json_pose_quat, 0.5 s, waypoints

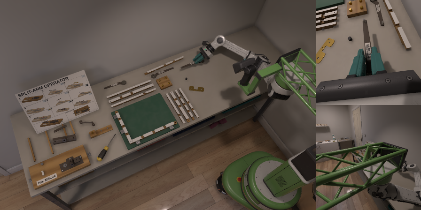R 887 194 929, 2 79 -61, 100 -2 0, 17. Base. Camera -95 1072 2460, 43 -26 -86, -46 -89 4
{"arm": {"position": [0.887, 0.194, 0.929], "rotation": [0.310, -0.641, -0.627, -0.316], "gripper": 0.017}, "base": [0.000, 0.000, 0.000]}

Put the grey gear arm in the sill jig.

{"arm": {"position": [0.856, 0.295, 0.958], "rotation": [0.311, -0.641, -0.627, -0.315], "gripper": 0.000}}
